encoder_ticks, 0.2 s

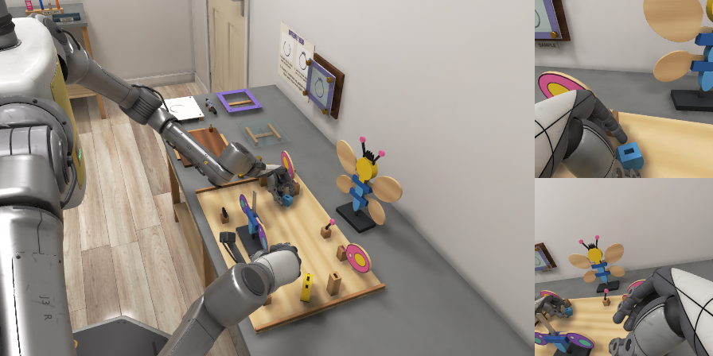R joints -4 79 -40 131 -1 -13 120, 451 -248 240, 7 76 -64, 100 -9 0, 18, tips 16 33 135, 26 68 136, 6 67 135, -11 43 71. L joints 34 35 -70 84 -7 -48 129, 684 131 35, 29 -45 -85, -86 -50 -3, 22, tips 14 -24 134, 16 -78 135, 7 -47 80, -11 -43 71. Torso joints 805. Base. Camera 192 -793 901, 33 72 -60, 92 -38 4
2007,2952,1588,3540,2037,1899,3411,18,16,33,135,26,68,136,6,67,135,-11,43,71,2432,2448,1254,3004,1972,1502,3511,22,14,-24,134,16,-78,135,7,-47,80,-11,-43,71,805,0,0,2048

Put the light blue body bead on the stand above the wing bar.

2007,2952,1588,3540,2037,1899,3411,18,16,34,135,26,68,135,6,68,135,-11,44,71,2433,2448,1254,3004,1972,1501,3511,13,16,-31,134,16,-71,135,7,-47,81,-10,-43,72,805,0,0,2048
